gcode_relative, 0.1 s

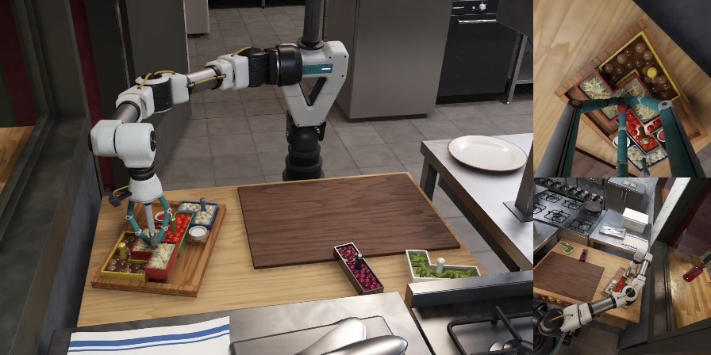R 651 -535 857, -5 2 -100, -99 -13 5, 8, tips 0 -10 198, 9 5 199, -9 6 199. Base. Camera 1754 -418 1683, -85 13 -51, 15 99 0

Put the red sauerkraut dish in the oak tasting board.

G91 G1 X-0.1 Y-0.1 Z-5.0 A0.0 B0.0 C0.0 S20.9
